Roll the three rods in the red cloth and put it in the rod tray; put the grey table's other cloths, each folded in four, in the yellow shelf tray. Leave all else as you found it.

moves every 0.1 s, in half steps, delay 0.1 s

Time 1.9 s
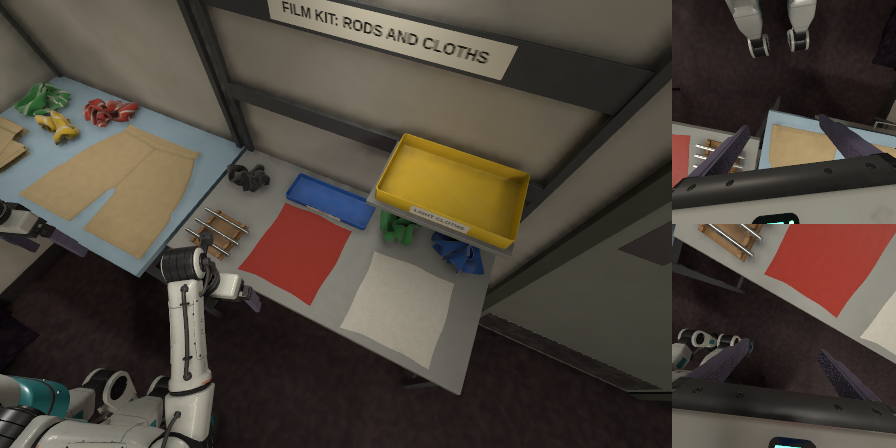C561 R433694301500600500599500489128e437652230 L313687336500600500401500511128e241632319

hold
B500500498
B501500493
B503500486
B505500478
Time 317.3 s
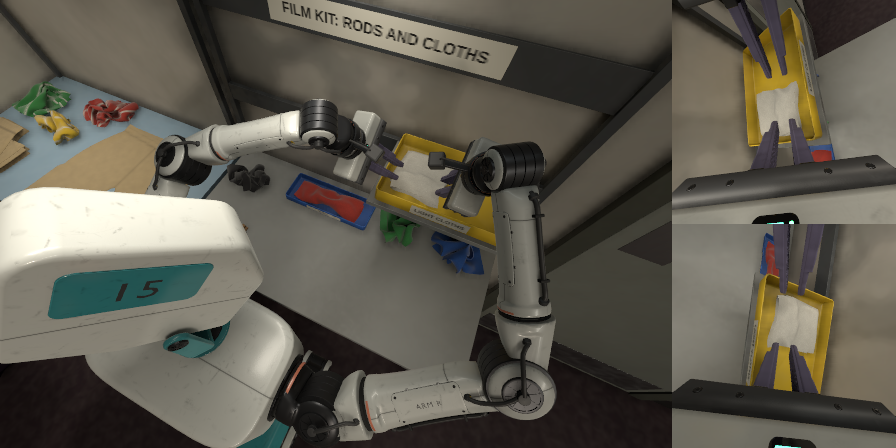C561 R560640351500586551540453579020e564624255 L535640363562575524462555425019e424618353

R494494489499498504500 L480490500
R494494489 L477492498498498500500
R493494485499498504500 L475492499498498500500
R489492484499498504500 L471490498498498500500
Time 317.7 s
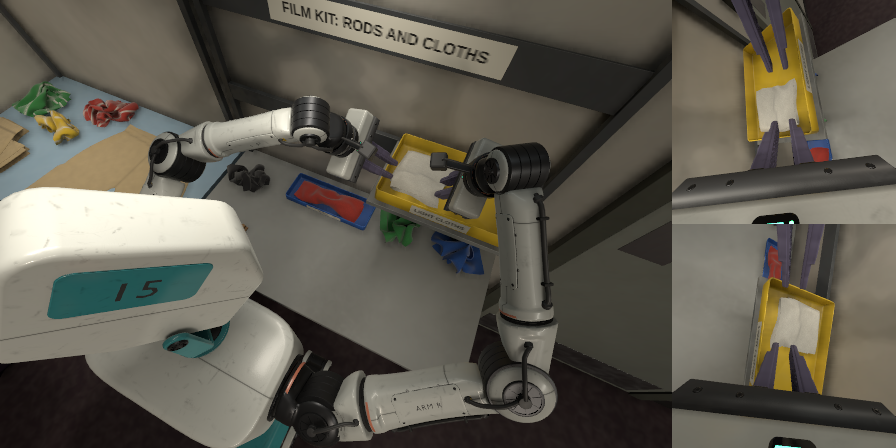C561 R559639349498586550540454580020e564624254 L531639363562575524463554424019e420616354

R488492482499498504500 L467488496498496500500
R488492480497498505503 L461488498498496500500
R485492478497498507500 L455490501496496501500
R483492475498498509504 L451492502496496501500
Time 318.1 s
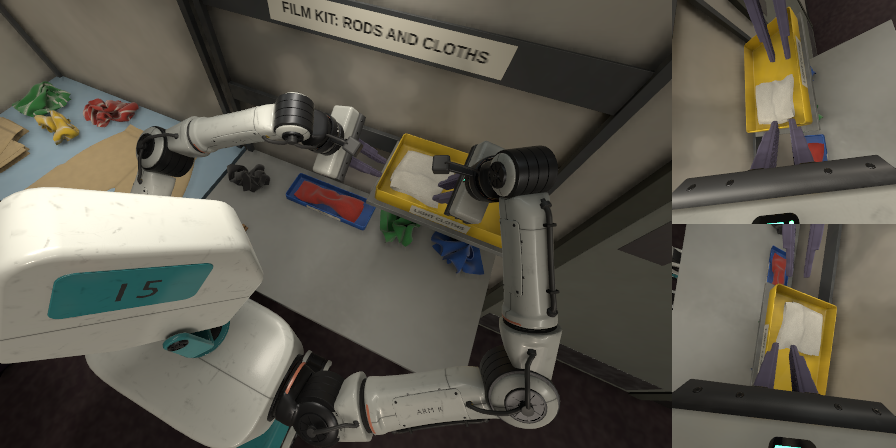C561 R557637345494587549540457581020e564624253 L524636363561575524465553423019e414615357

R480494473498498509500 L445492501496496503500
R478494472498496509500e500500482 L439494500496494503503
R478496470498496511500 L434498505494492501500
R475500468496496511504 L428504508494488499500
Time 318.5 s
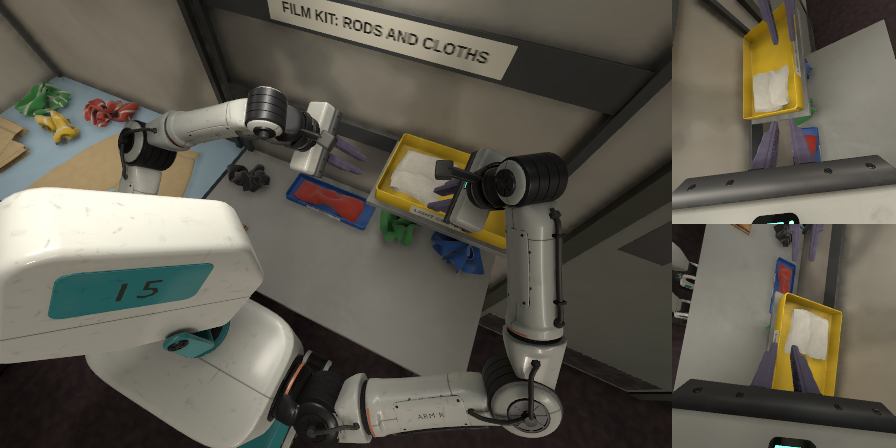C561 R552635339488587548541461582024e564625250 L512634363560576525468551420019e404614360

R471508467495496513500 L424514509494486499500
R467516466495496515500 L418524510492484500500
R462526463497496517500 L413536513491480498500
R458536464496496519506 L407548514491478498500
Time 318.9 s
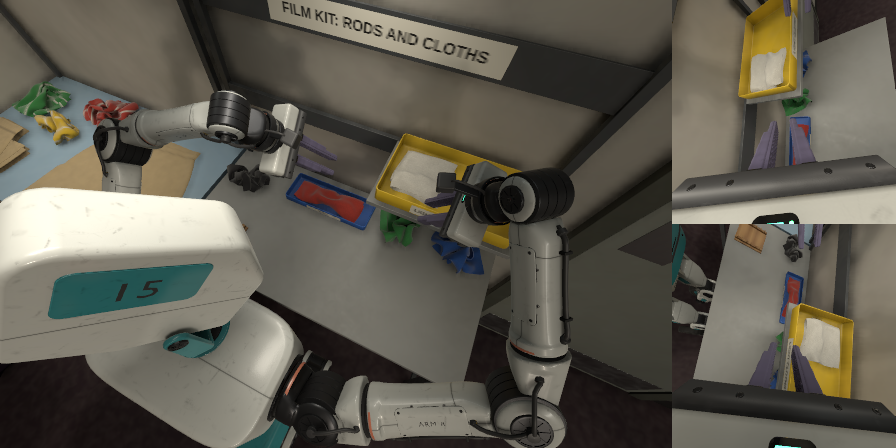C561 R546637332478587545542467584028e566628245 L495637365558577527478547415022e389616364

R454546464494496520500 L404558517492478500503
R453552467496496519503 L402566522490478500500
R451560471496494521500 L402574528489478498500
R453562477494494522503 L400576532489476496500
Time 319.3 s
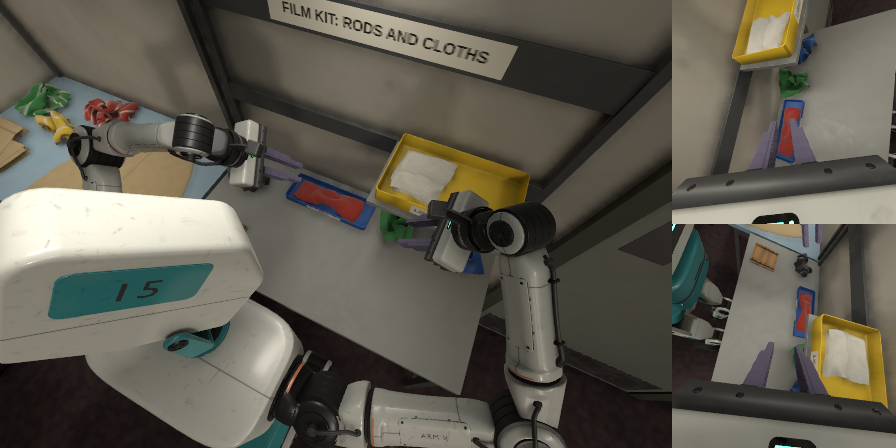C561 R536647324465584542544475586037e568636237 L474649369555577532494542410024e369624367

R455564487494496522500 L401574536489474494500e396556478
R458562494496496521500 L402570542488474490500e391560463
R462560502498496521500 L399572547485476487500e385570445
R465560507500498518505 L396572549485474485503
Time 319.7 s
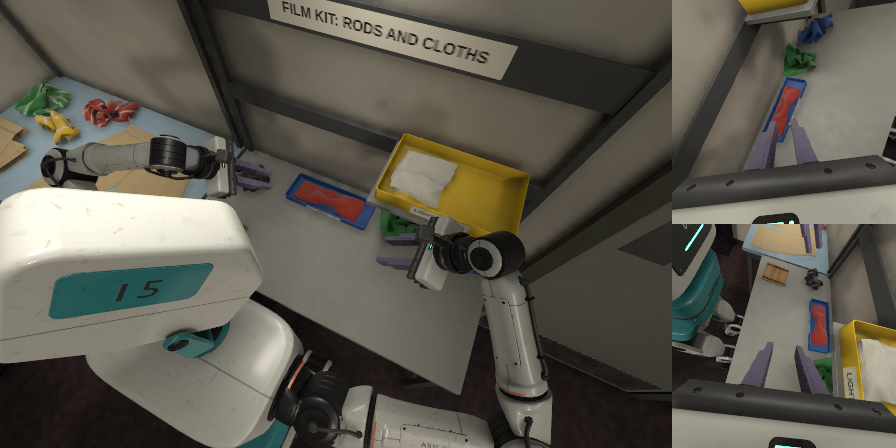C561 R526661321451578538545485588040e569645231 L453665377554576536513534407025e345637362

R464560511502500518500 L394574550484474483500
R464560511502502518503 L396574549486474482500
R464558511501502516500 L402574548486476482500
R464558511503500516500 L409574545487476484500
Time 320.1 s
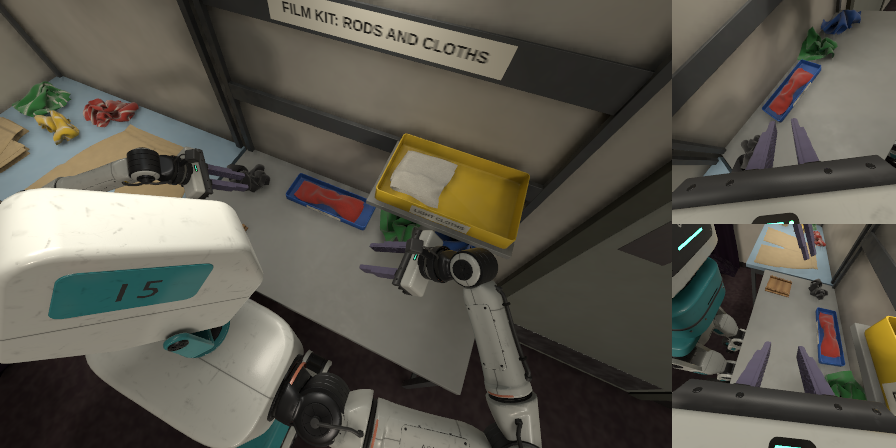C561 R518674323440570538546491588048e569650227 L430682388557573538535520409028e322653343

R464558513503500516500 L418572539487476484500
R468556513501500514504 L427570535487478486500
R470552512500500512500e500504502 L440568528489478486500
R472550512502502512500e501502506 L452564524489480486500e489508464
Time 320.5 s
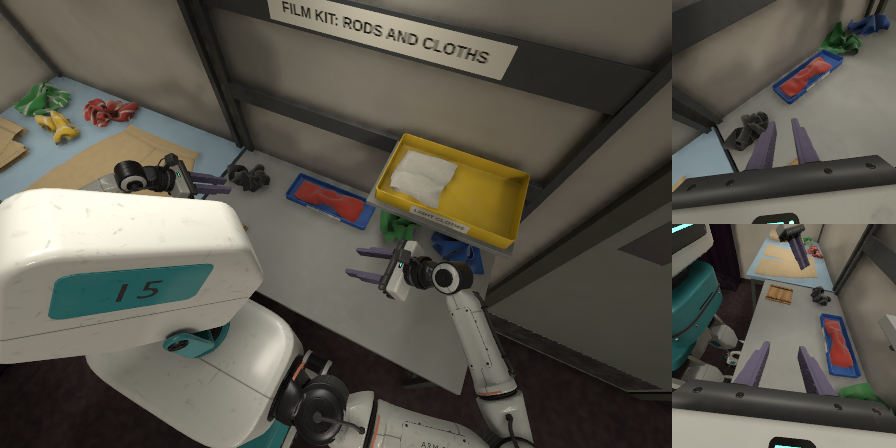C561 R510687326432563539547496588052e569653226 L412698396559570541552506415028e312657324

R476546511502502512500 L465560517491482487500
R478544511500500512503 L476556515491482487500
R480538510502500510500 L487554517491482487500
R482534510502502508500 L494548524494482489500
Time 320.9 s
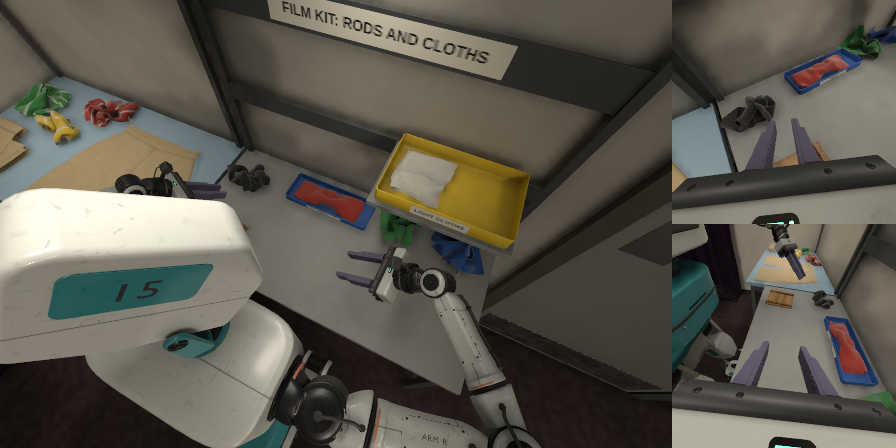C561 R504697328427556540547499588055e569654228 L404711401560566544564493423028e310658318

R485532507502502508500 L501544526496484489500
R487528507504500509500 L506540529496486489500
R489524506505500507500 L508536531496488491500
R491522506503500505500 L510532531498490492500
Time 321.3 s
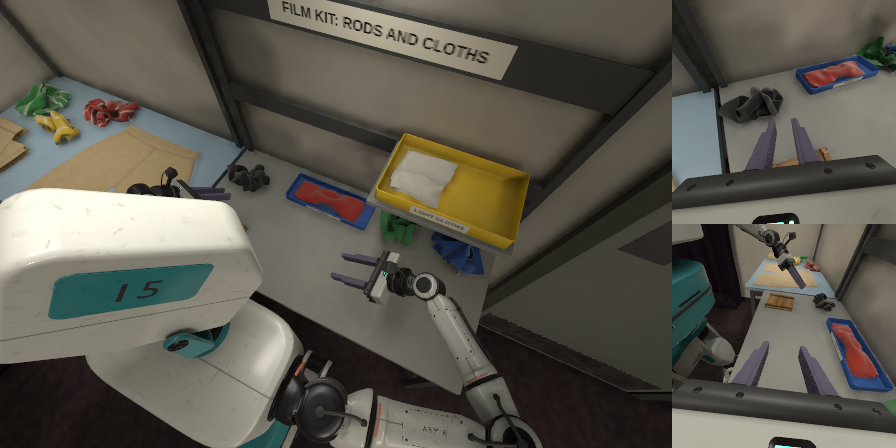C561 R501704330424550541548501588055e570656231 L403721406561563549571484432028e311657323

R493520504503500505500 L507526527498492492500
R495518503503500505500 L507524525499492494500
R494514501503500505500 L506522521497492495500
R495512503 L508518519497494495500
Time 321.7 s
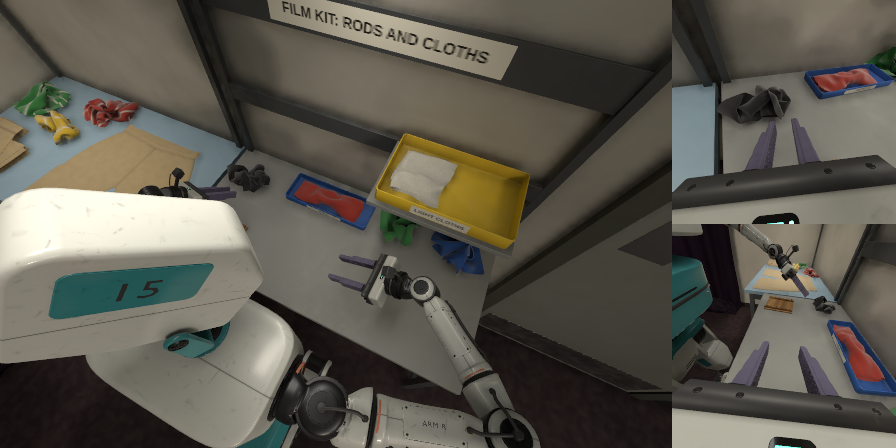C561 R499709331421545542547500588055e570658233 L405728413561560552575479437028e314658330

R495510503501500504500 L505516517499494496500
R496510503501500504500 L505514513499494496500
R498506500
L500502502
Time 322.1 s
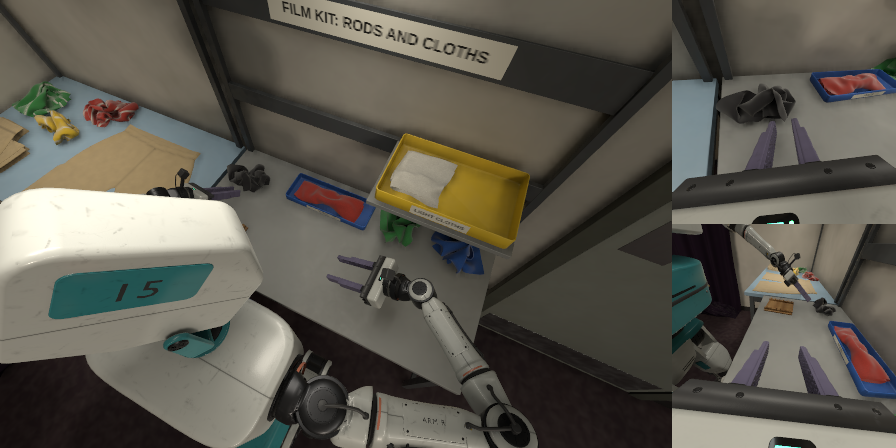C561 R498711332420542543547501588055e570660234 L407731416561559553577475441028e316659334

hold
hold
L502502502
L505504505
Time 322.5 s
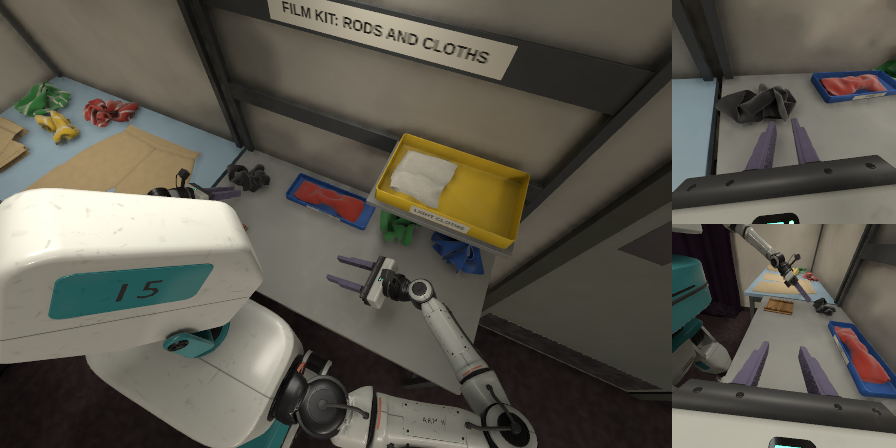C561 R498711332420542543547501588055e570660234 L407732416561559554577474441028e317659335

L512510510
L517516515
L520520520
L525520522
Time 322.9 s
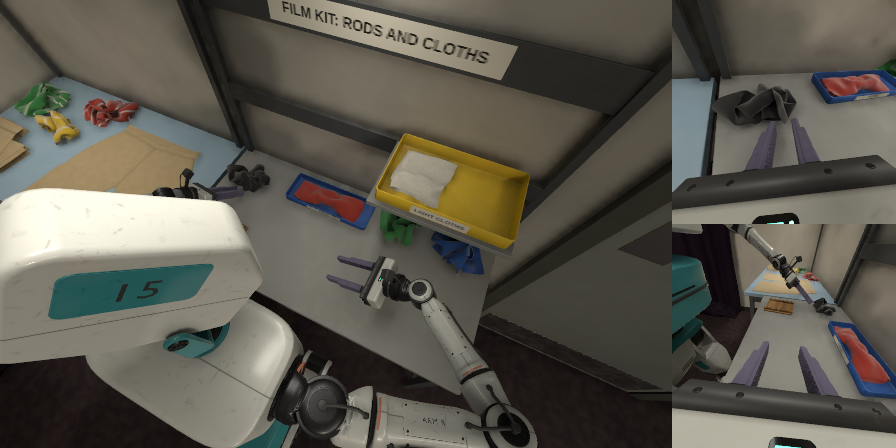C561 R498711332420542543547501588055e570660234 L410734418561559553577475441028e319659338

L522518520
L518516517500500502500
L513510512
L507506507500500500492
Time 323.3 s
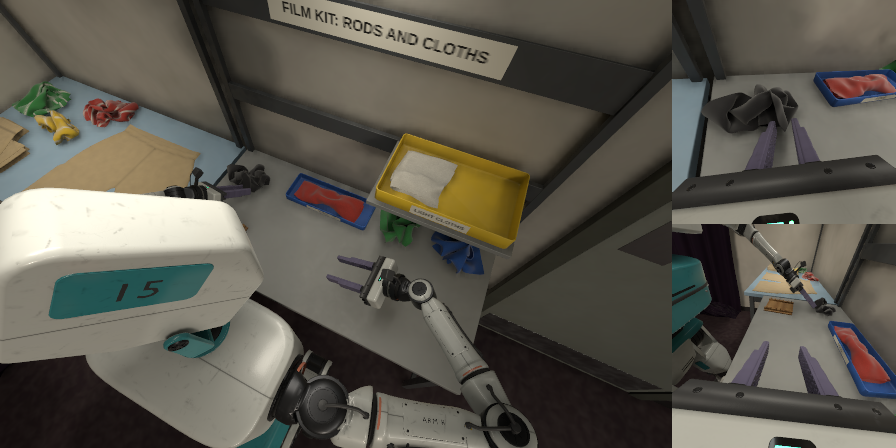C561 R498711332420542543547501588055e570660234 L414738423561559553577475441028e323662345

L505502505
L500502502500500500485
L500502502
hold
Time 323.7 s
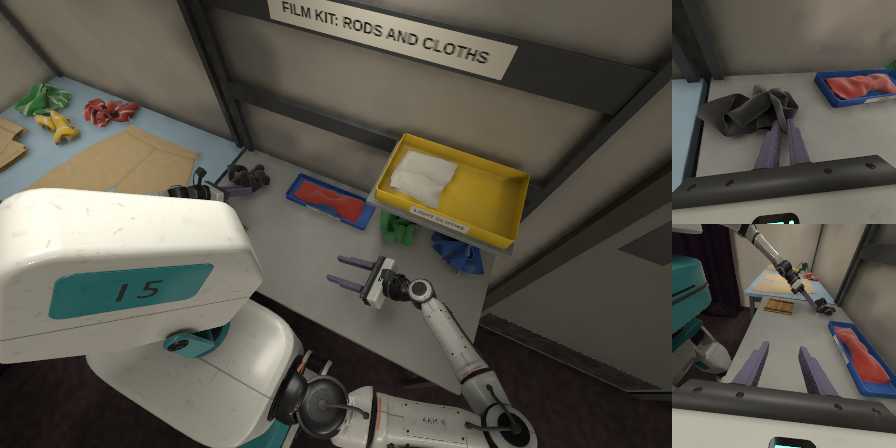C561 R498711332420542543547501588055e570660234 L416739424561559553577475441013e324662346

hold
L500500500500500500493
L500500500500500500493
L500500500500500500495
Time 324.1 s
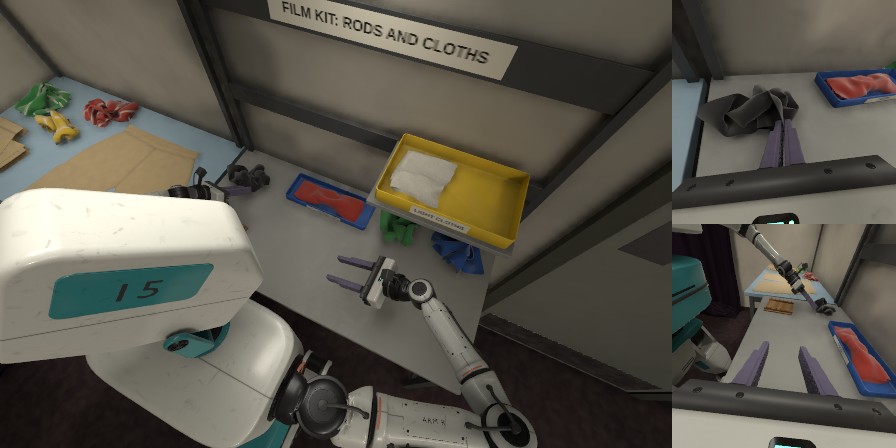C561 R498711332420542543547501588055e570660234 L416739424561559553577475441003e324662346

hold
hold
hold
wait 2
L500494500500502502500
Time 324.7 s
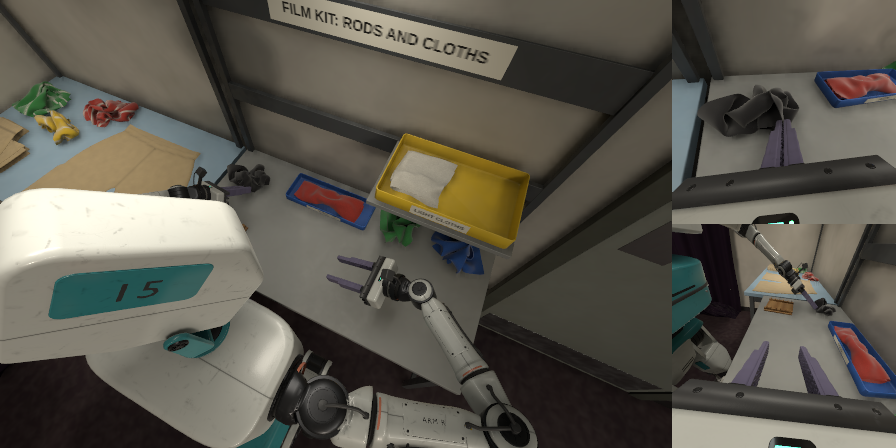C561 R498711332420542543547501588055e570660234 L416739424561559553577475441002e324662346

L500490498501502504500e501486504
L500486498499502506500
L500484500499504506500
L500482498499504506500
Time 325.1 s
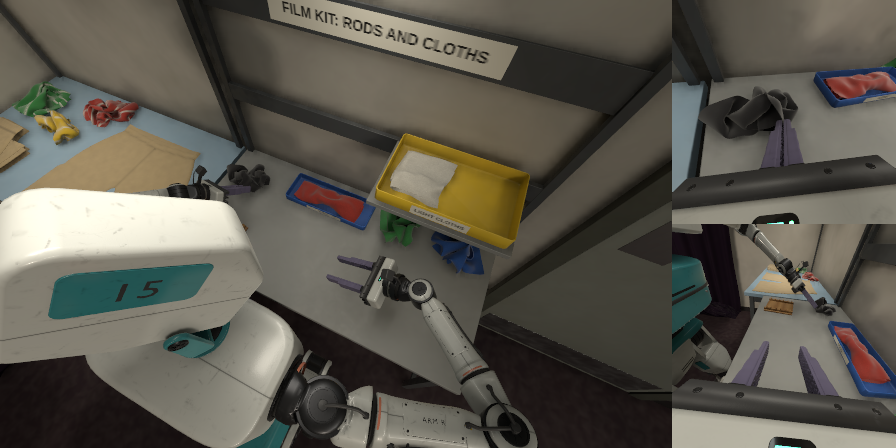C561 R498711332420542543547501588055e570660234 L416737424560561553576477440002e325660347

L500480498499504506500
L500476498498506509500
L502472498498506511500
L501468496498506511500
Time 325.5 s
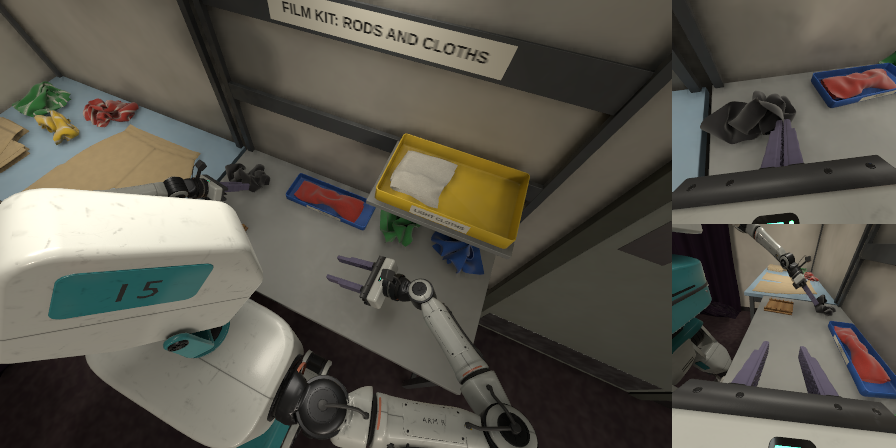C561 R498711332420542543547501588055e570660234 L415733424558564550575481437002e324657346

L499466496498508513500
L501460496499510515500
L503456493499510515500
L503450493499512516500
